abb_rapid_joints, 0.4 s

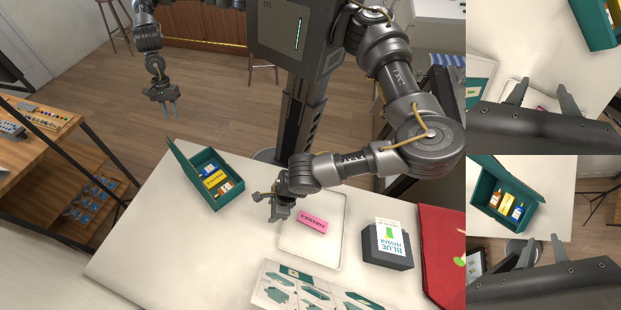R joints 102 36 -115 107 -54 1 -60, 547 -196 248, 16 25 -95, 66 -75 -8, 30. L joints 82 52 -111 102 -52 -10 -91, 503 337 112, 14 -16 -98, -73 -68 0, 57. Torso joints 873. Base. Camera 754 509 852, -34 -49 -80, -75 65 -8
T_ROB_R: MoveAbsJ [102.4,35.9,-114.6,106.9,-53.7,0.7,-60.1], vmax, fine, tool0;
T_ROB_R: g_MoveTo 30.2;
T_ROB_L: MoveAbsJ [82.5,51.7,-110.8,101.7,-52.2,-9.8,-90.7], vmax, fine, tool0;
T_ROB_L: g_MoveTo 57.0;
Set_torso [872.9];
Set_base [0.0,0.0,0.0];

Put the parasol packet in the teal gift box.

T_ROB_L: MoveAbsJ [80.3,65.0,-114.2,106.0,-47.7,-7.4,-116.1], vmax, fine, tool0;
Set_base [-0.1,0.0,0.0];
